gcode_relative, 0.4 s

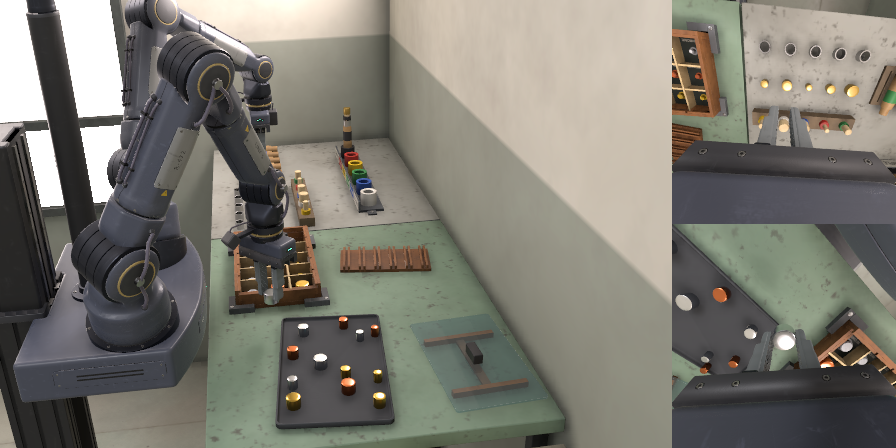R 310 -29 93, 0 -1 -100, -71 71 -1, 29. L 323 518 185, 0 0 -100, 0 100 0, 14. Base. Camera 291 -1314 840, 11 90 -43, 99 -13 -3

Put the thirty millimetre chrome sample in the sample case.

T1 G91 G1 X-25.2 Y87.2 Z-3.2 A0.0 B0.0 C0.0 S0.1
